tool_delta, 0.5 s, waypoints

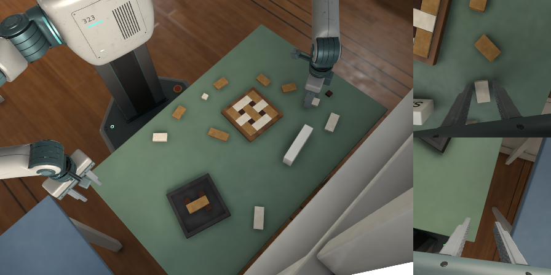R -436 985 299, 0 100 0, -63 0 -78, 51. L 270 1078 638, 0 100 0, 40 0 92, 45. Base. Camera 1096, -8 90 42, 100 8 0

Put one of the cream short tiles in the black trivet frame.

R500500500 L500500489500500500478 B500500500
